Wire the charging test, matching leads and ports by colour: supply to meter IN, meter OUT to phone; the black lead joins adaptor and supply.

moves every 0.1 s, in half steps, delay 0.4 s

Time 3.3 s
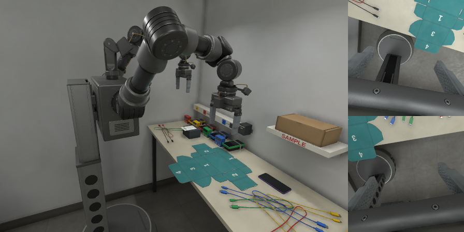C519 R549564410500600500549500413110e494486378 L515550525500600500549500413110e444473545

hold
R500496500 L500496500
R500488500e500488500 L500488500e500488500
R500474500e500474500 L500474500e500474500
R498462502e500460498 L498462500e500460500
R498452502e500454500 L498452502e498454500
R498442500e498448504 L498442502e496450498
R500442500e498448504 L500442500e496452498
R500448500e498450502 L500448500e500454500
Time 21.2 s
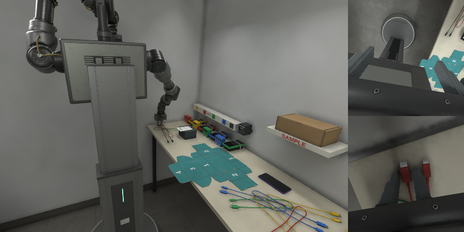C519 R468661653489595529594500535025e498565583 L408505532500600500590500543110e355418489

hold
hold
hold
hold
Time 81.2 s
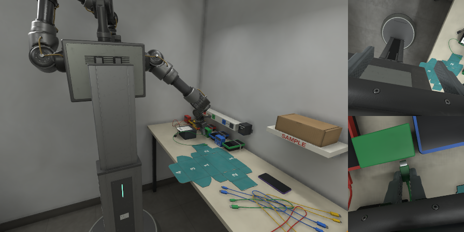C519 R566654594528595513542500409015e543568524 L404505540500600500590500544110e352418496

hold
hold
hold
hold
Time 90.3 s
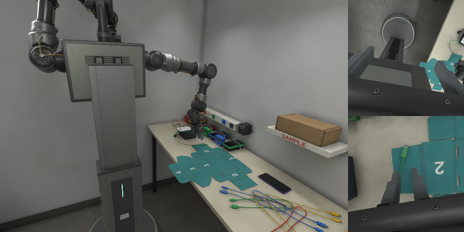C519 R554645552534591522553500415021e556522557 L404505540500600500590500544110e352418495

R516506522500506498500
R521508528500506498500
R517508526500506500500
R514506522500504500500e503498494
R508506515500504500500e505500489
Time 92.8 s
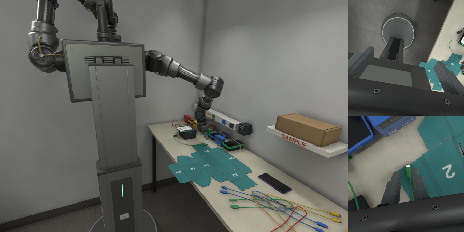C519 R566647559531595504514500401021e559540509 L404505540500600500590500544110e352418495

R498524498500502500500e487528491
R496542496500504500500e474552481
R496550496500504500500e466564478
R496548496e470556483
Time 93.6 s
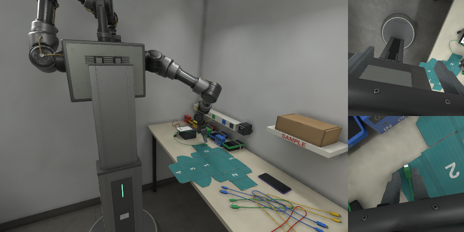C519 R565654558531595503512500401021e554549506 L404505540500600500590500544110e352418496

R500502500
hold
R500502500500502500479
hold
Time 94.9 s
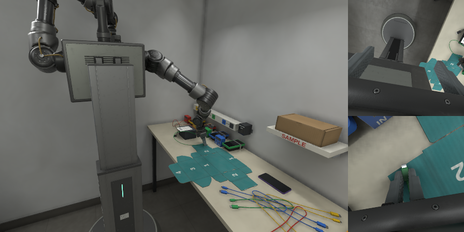C519 R564660558531595504511500401011e550557503 L404505540500600500590500544110e352418495

R551464401500462500500e447492377
R566486413500464498500e450502408
R571502443500472498500e463514454
R563514479500484500500e478526496
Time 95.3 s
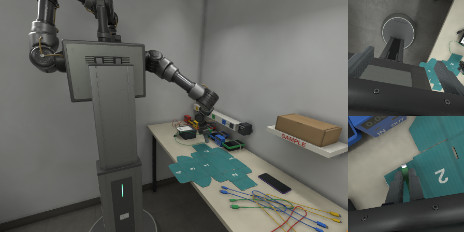C519 R568650552530595506520500402011e548555493 L404505540500600500590500544110e352418495

R546518501e488532517
R525512511498498500500e494524517
R509504505e497510510
Re500502502
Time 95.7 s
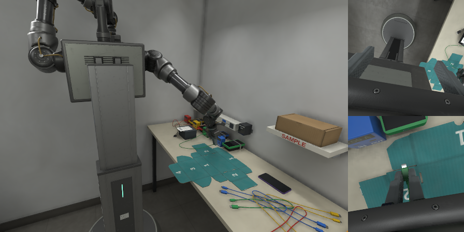C519 R580648537528595513541500409011e539555475 L404505539500600500590500544110e352418495

hold
hold
R502500502
R510504503
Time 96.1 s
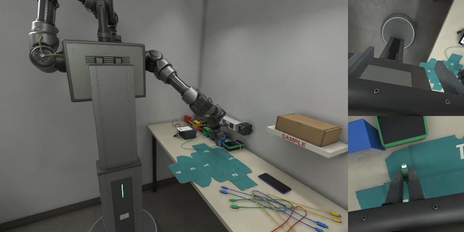C519 R585650538528595513542500409011e538560478 L404505540500600500590500544110e352418495

R518508502
R530510503
R536510504
R537508508502500498500
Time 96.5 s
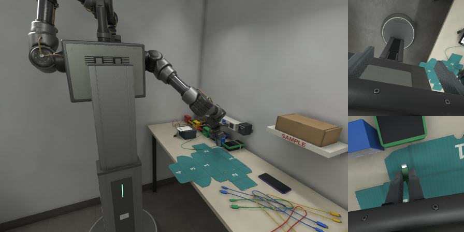C519 R585650538528595513542500409011e538560478 L404505540500600500590500544110e352418495

R531504509
R527502511
R523500511500500498500
R523500511502500496500
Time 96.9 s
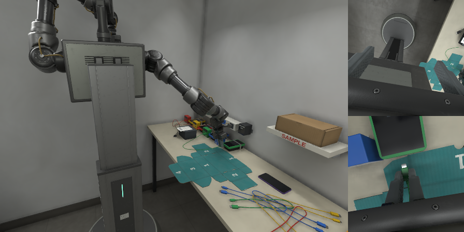C519 R591652539528595513542500409011e540560482 L404505540500600500590500544110e352418495

R525500513
R523500513503502494500
hold
hold
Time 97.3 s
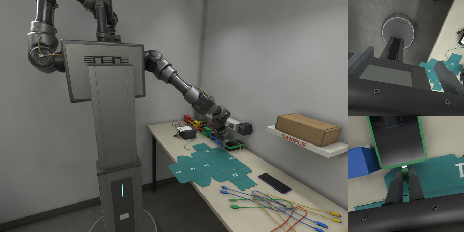C519 R594653540527595513543500410011e542560485 L404505540500600500590500544110e352418495

hold
R515500508
R511500507502500496500
R508500505502500498500
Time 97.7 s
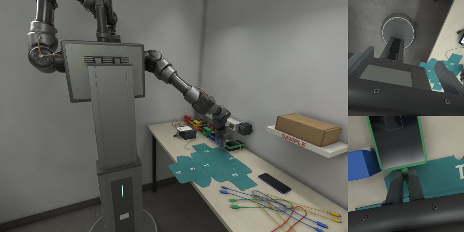C519 R595653540528595513542500409011e542560486 L404505540500600500590500544110e352418495

R502500502500500500500
R498500502
R496500500
hold
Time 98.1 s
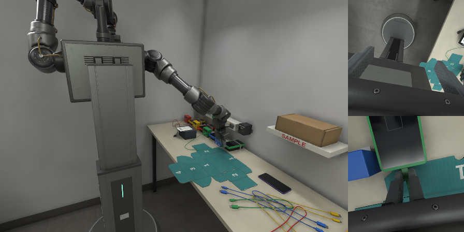C519 R595653540528595513542500409011e542560486 L404505540500600500590500544110e352418495

hold
R496500500500500502510
R496500500500500502509
hold
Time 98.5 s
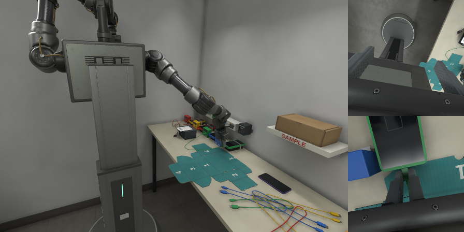C519 R595653540528595513542500409011e542560485 L404505540500600500590500544110e352418495

hold
R498498500
R496488498
R492476495
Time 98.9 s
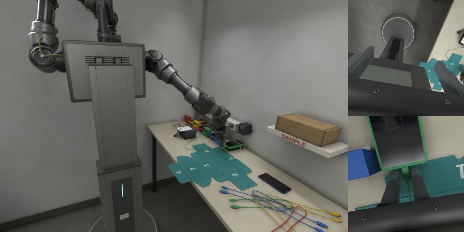C519 R595653541527595513542500409020e542560485 L404505540500600500590500544110e352418495

R477464487
R464460482500500500504e476500459
R464466482e472506461
R471478487e479506473
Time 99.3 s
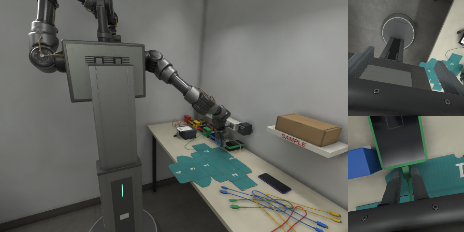C519 R594651540527595513542500409020e542560485 L404505540500600500590500544110e352418495

R485492492
hold
R500502500
hold
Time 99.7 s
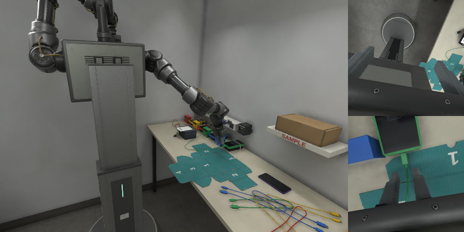C519 R588644537528595513542500409024e538559478 L404505540500600500590500544110e352418495

hold
hold
hold
hold
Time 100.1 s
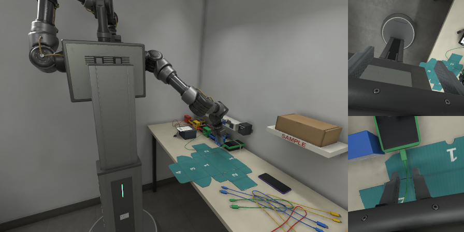C519 R587644537527595513542500409024e537559476 L404505540500600500590500544110e352418495

hold
hold
hold
hold
R500500502
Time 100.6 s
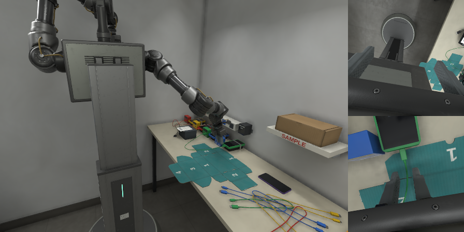C519 R587644537527595513542500409024e537559476 L404505540500600500590500544110e352418495

R500500502
hold
hold
B498500500
B493500500
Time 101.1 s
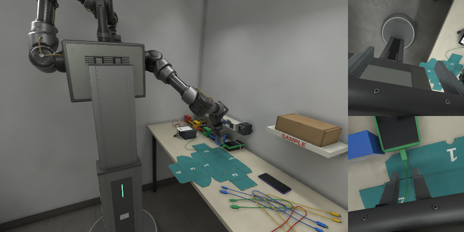C519 R587644537527595513542500409024e537559476 L404505540500600500590500544110e352418495

B486500500
B477500500
B469500499
B462500499
B456500499
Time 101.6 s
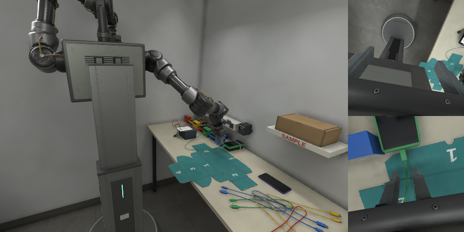C519 R587644536528595513542500409024e538559475 L404505540500600500590500544110e352418494

B449500499
B444500499
B439500499
B436500499
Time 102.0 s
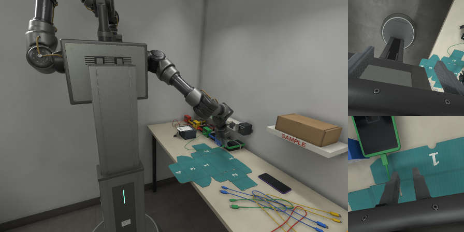C519 R593644525528595513542500409024e543559464 L410505529500600500590500544110e358418484

B432500499
B429500499
B427500499
B426500498
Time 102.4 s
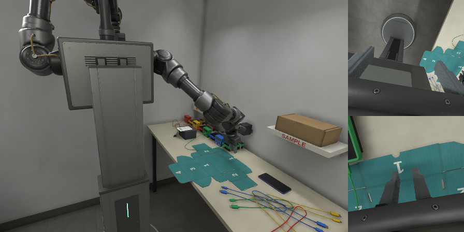C519 R603644504528595513542500409024e553559443 L420505508500600500590500543110e368418463

B427500498
B428500498
B429500499
B432500499
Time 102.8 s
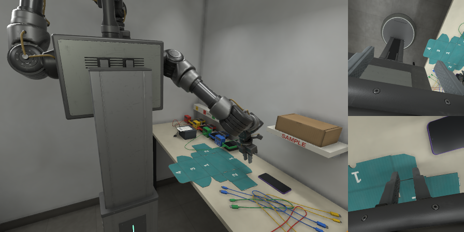C519 R616644476528595513542500409024e566559416 L433505481500600500590500543110e381418436

B435500499
B440500499
B444500499
B451500499
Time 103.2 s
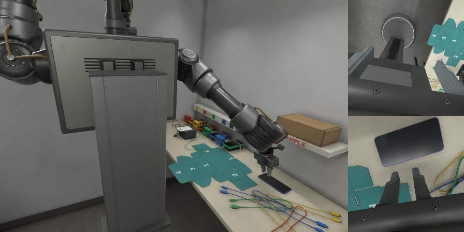C519 R630644448528595513541501409024e579559388 L447505453500600500590500543110e394418409

B457500499
B464500500
B471500500
B479500500
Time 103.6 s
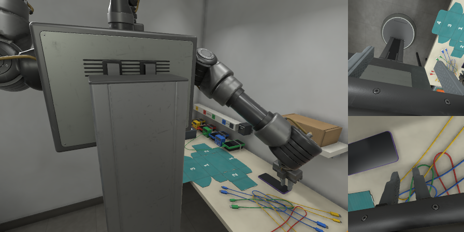C519 R641644424528595513541501409024e590559364 L458505429500600500591500542110e405418385

B486500500
B493500500
hold
hold
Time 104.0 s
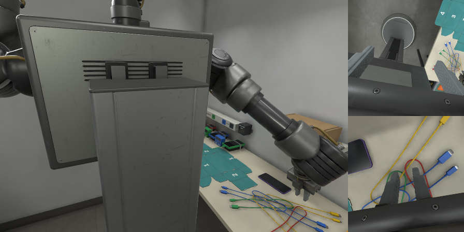C519 R648644409527595513541501409024e597559349 L465505414500600500591500542110e412418371

hold
hold
hold
R505502492500512500500
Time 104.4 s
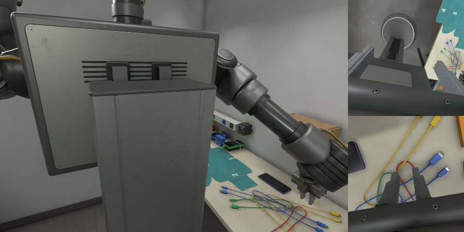C519 R649644405528595513541501409024e599559346 L467505411500600500591500542110e413418368

R509504487500526500500
R515506475500548500500
R520508466500566500500
R525510458500578500500
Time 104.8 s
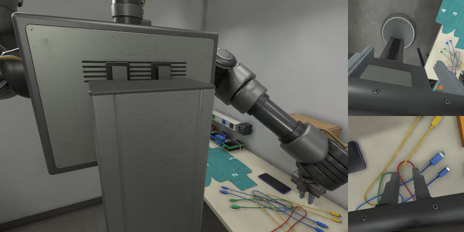C519 R649644406528595513541500409024e599559346 L466505412500600500591500542110e413418368

R525510456498580500500
R525510458498580500500
R522510462498576498500
R515508470500560498500
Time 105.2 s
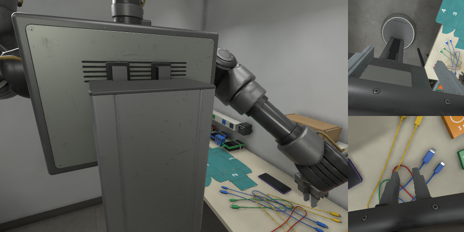C519 R652645402530595505513501401024e597562348 L466505412500600500591500542110e413418368

R510504479500540500500
R505500489500520500500
hold
hold
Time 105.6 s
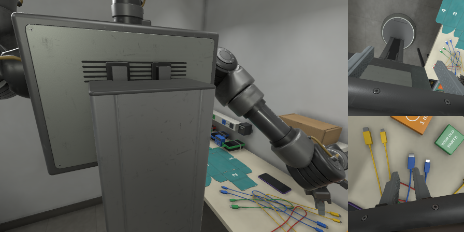C519 R657647393528595488460500408024e597568355 L466505411500600500591500542110e413418368

hold
R498512500
R498526500
R498544500498502500500
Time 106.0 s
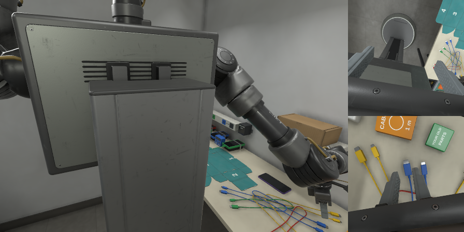C519 R658648391525595483444500417024e597569358 L466505412500600500591500542110e413418368

R500552500
R500548500
R500538500
R500524500
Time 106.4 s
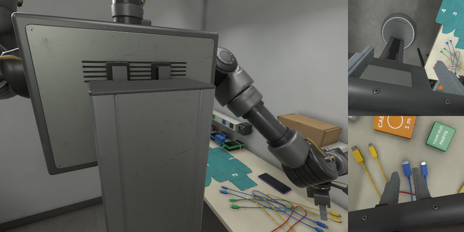C519 R658651391525595483444500417024e597569358 L466505412500600500591500542110e413418368

R500514498
R500506500
hold
hold
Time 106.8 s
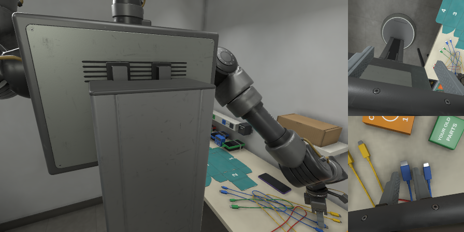C519 R658660391525595482443499418024e596571361 L467505412500600500591500542110e413418368

R498502500500500500476
hold
hold
hold
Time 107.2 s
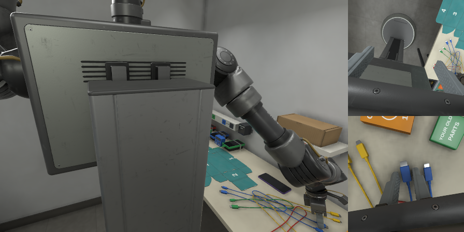C519 R658661391526595482443500418024e596572362 L466505411500600500591500542110e413418368

hold
hold
R500486498
R504466502498494500500
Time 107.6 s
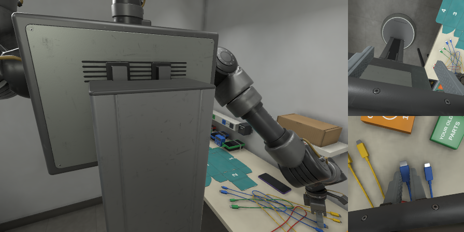C519 R658661391526595482443500418015e596572361 L466505412500600500591500542110e413418368

R520448522496480496500
R538442542493462489500
R555452568490444479500
R561468589489430469500e540454500
R551480602492426465500e538454502
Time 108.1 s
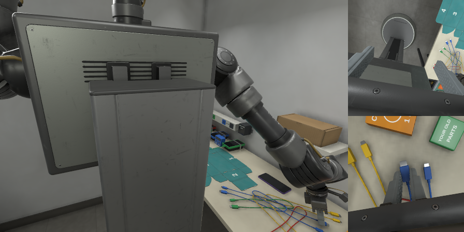C519 R659657391527595482445500416015e596571360 L467505412500600500591500542110e413418368

R534482608496430465500e533458508
R503482615501444474500e524474517
R477482620504456484500e519488528
R454484622503466494500e514500540
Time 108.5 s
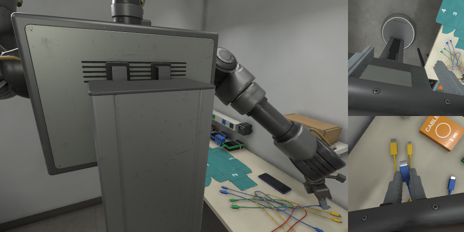C519 R669649405547588491481499402015e602565360 L466505411500600500591500542110e413418368

R441484618500466500500e513500542
R422480608499456506500e515488526
R403476592497440510500e519474508
R387470576495426511500
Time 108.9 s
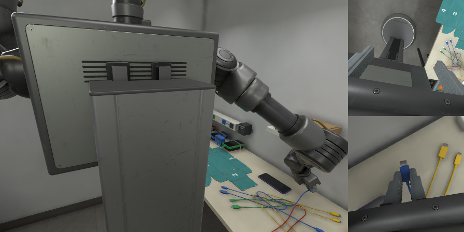C519 R669646428559580510517500402015e608559364 L466505411500600500591500542110e413418368

R378468565491418513500e513476491
R377466561489416513500e502496496
R383468555489420511500e499504506
R409476544491436509500e500506514
